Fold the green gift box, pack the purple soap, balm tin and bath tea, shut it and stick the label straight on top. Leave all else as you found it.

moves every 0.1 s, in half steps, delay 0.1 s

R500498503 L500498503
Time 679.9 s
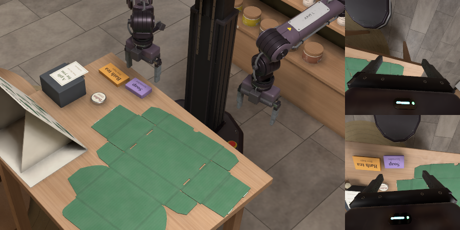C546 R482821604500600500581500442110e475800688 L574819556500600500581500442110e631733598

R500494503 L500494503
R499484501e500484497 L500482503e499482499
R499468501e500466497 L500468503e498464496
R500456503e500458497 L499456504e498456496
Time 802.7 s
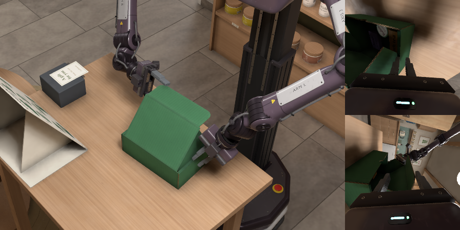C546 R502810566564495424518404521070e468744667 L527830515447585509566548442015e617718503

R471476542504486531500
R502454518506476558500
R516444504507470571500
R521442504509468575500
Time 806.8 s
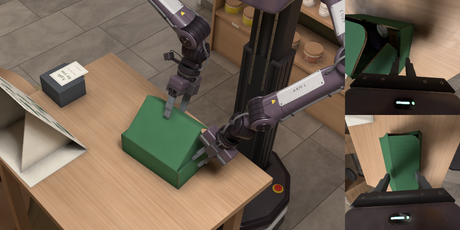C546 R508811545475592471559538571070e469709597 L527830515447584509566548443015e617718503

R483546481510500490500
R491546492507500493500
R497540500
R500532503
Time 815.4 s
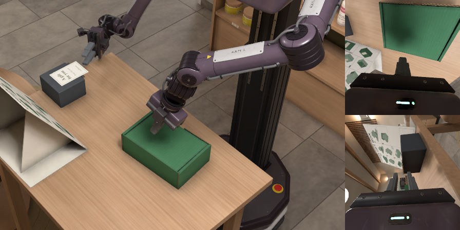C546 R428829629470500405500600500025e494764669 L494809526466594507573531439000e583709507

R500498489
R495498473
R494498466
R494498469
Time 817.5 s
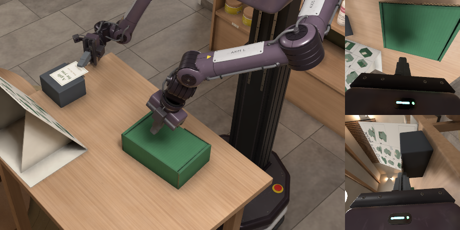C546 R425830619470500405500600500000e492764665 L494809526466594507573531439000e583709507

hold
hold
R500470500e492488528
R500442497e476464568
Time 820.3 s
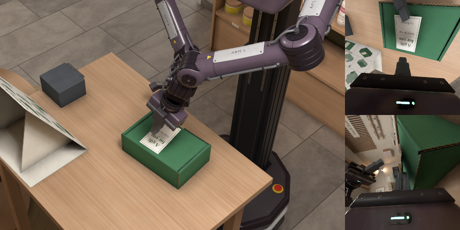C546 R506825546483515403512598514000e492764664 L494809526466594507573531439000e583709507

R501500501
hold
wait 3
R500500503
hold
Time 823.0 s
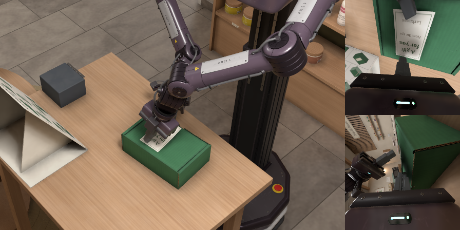C546 R506825548483516403512598514000e493764665 L489825530467594507573530439000e575720513

L504514501
L506512503
hold
L504506501
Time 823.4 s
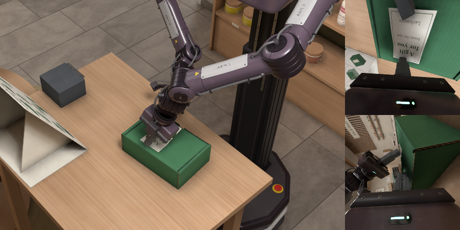C546 R506825548483516403512598514000e493764665 L489828530466594506573531438000e575723514

hold
hold
L504508501
hold
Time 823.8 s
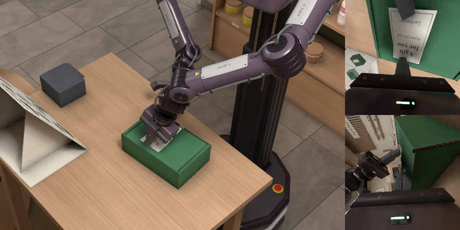C546 R506825548483516403512598514000e493764665 L489828530466594506573531438000e575723514

L504510501
hold
L504510501
hold
hold
R501500501500500500512 L504512501
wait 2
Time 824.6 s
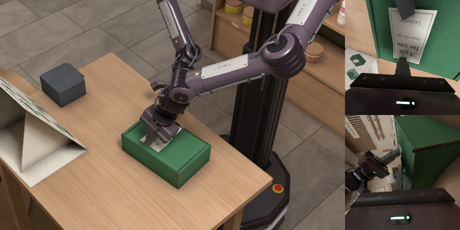C546 R506825548482516403512598514000e493764665 L489828530466594507573531439000e575723515

hold
hold
hold
hold
hold
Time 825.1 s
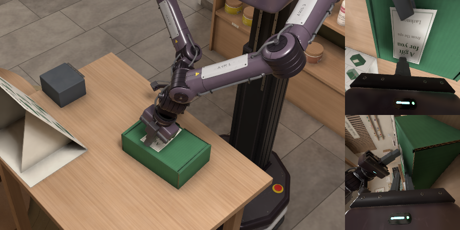C546 R506825548482516403512598514012e493764665 L489828530466594507573531439000e575723515

hold
R510496512
R520492522
R523490528
R519490524501500501500
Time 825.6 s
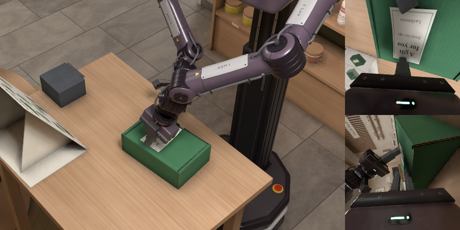C546 R509824551483516403512598514012e493764667 L489828530466594507573531439000e575723515

R509482505513500504500
R495476487527498506500e456478502
R485478472533496506500
R479488467534496502500
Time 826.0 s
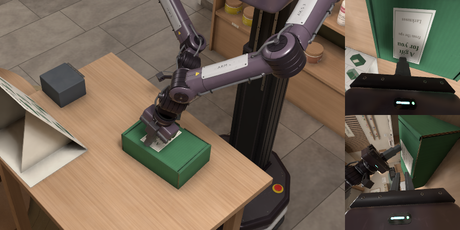C546 R510821552482525405509597524012e489761669 L489828530466594506573531439000e575723515

R472498460535498498500
R466508457534498496500
R466520457530500495500
R469528463524500495500
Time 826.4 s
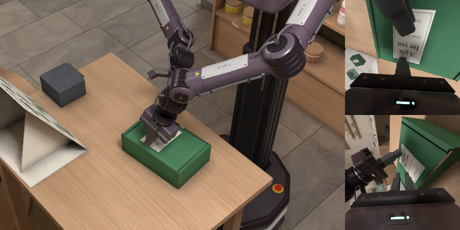C546 R503821542485552416509586551012e480757663 L489828530466594507573531439000e575723514

R484524479
R496518496
R503514503
R503512506
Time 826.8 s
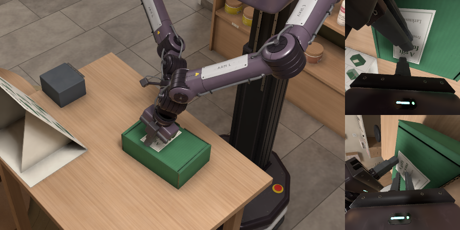C546 R500826538486558420511581557012e480758660 L489828530466594507573531439000e575723514

R512512514503500500500
R522512526
R531512537
R535512542
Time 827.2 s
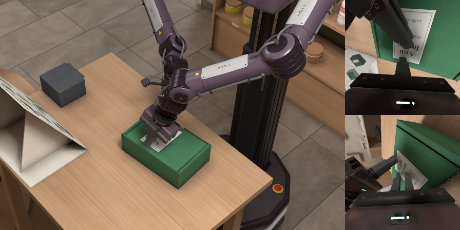C546 R501826540485557420510582557010e481758660 L489828530466594507573531439000e575723514

R534512540
R532512536 L504508501
R525514526 L504498501
R516516518 L506486506
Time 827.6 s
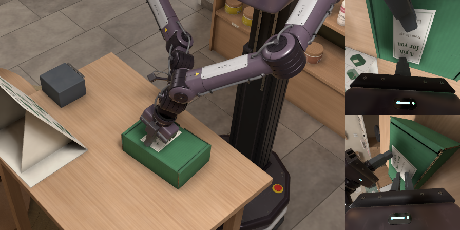C546 R506826546485557420510582556011e482758664 L489828530466594507573531438000e575723514

R510516512 L519486521
L534492540
L541498547e521500490
L539500546e515500493
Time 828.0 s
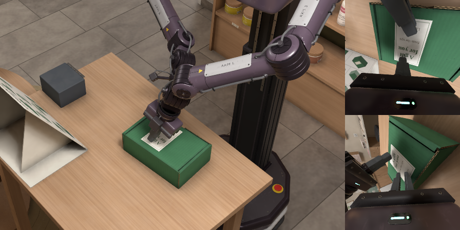C546 R507826547485557419511582556010e482758665 L493826535467594506573530438000e578722512

L528508529
L514516514
L506514506
L503510500
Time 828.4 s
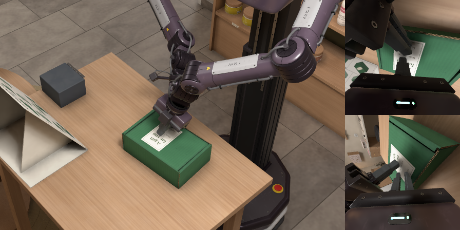C546 R507826547485557419510582556010e482758665 L498828541466594506573530439000e581724512

L493508490
L482506478
L471506464
L465506456
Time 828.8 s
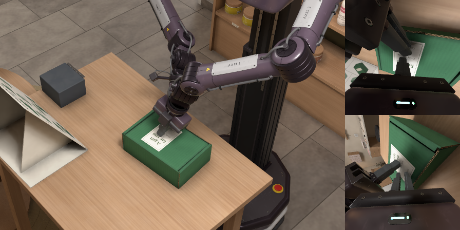C546 R507826547484557419510582556010e482758664 L498829541467594508573530438000e580724512

R509516508 L468508458
L468508456e479498510
L466508451e475496512
R507510510 L468504458
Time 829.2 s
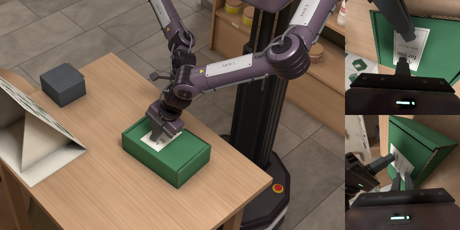C546 R507826547485557419510582556010e482758664 L492828534468594509573531439000e575723514

R507488507 L477486469
R507468507 L488468478
R504466501 L499474499
R506484503 L503484503
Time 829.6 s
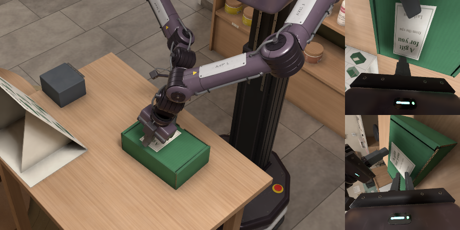C546 R507823547486559420511581558012e481757666 L487825528467594507573530439000e574721514

L504494504
hold
hold
hold
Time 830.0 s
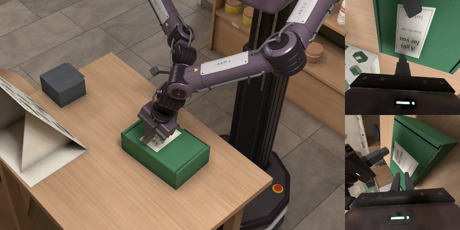C546 R508821548486559421511581558012e481756666 L487823528466594506573530439000e575720513

L500500503
R501500499
hold
hold
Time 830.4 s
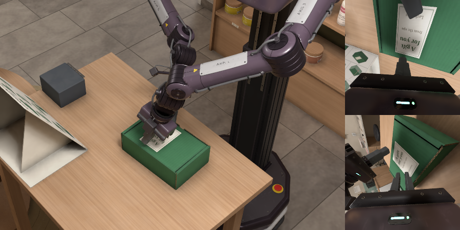C546 R507822547486559421511581558012e481757666 L487824528466594506573530439000e575720514

hold
R489474514500500500528 L517474494500500500540
R472450529e465462528 L532448484500500500540
R460452548e457446542 L550444470500500500540
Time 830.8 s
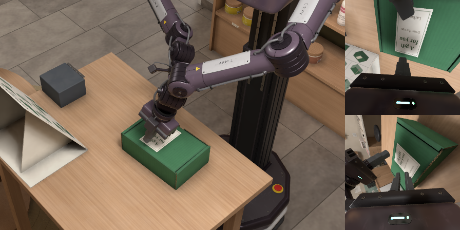C546 R505818549486559420511581558012e479755667 L489820527466594506573530439000e576719512

R453462563e460434553 L568454463500500500540e563464466
R448468572e463424556 L574458457500500500540e571464469
R445472572 L575460456500500500532e574468474
R448476566 L571466460e567474481
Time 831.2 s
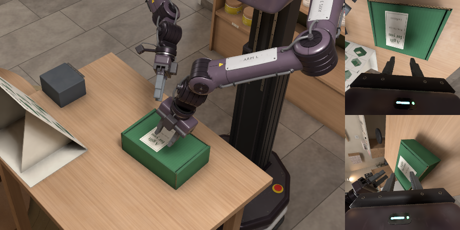C546 R492809565486559421511581558040e469736682 L505808517466594506573530439056e595709503

R455480556 L561472465
R470486538 L543480475
R484492523 L524488487
R495496511 L510494496
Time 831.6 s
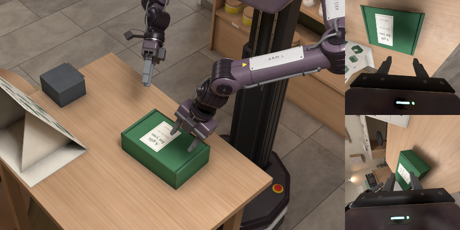C546 R485805574486559421511581558040e466724688 L515804512466594506573530439060e606706501

R500498503 L504498498
hold
hold
hold
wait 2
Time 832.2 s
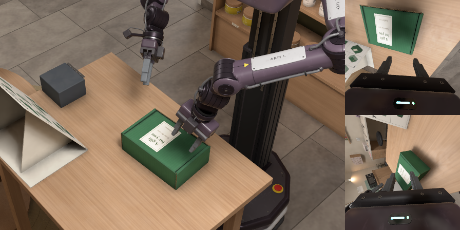C546 R485805574486559421511581558040e466724688 L515804511466594506573530439060e606706501

R503498503
L503498503
R503500503
R503500503
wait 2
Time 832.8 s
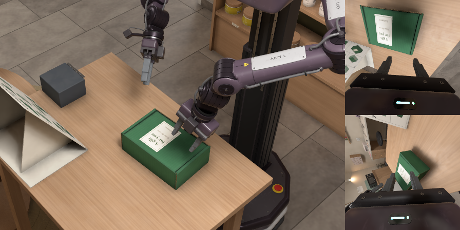C546 R485805575486559421511581558040e466724688 L515804512467594506573530439060e606706501

hold
hold
hold
hold
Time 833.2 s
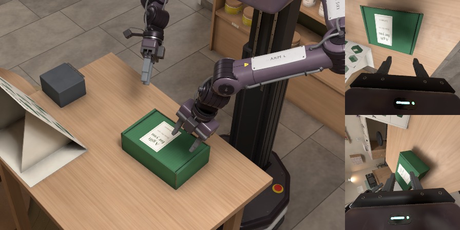C546 R485805575486559421511581558040e466724688 L515804511467594506573530439060e606706501

hold
hold
hold
hold
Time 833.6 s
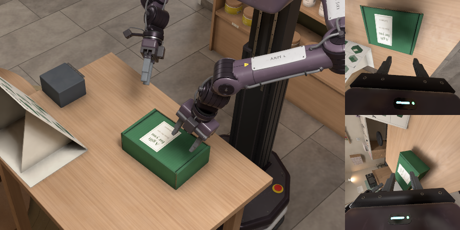C546 R485805575486559421511581558040e466724688 L515804511467594506573530439060e606706501

done
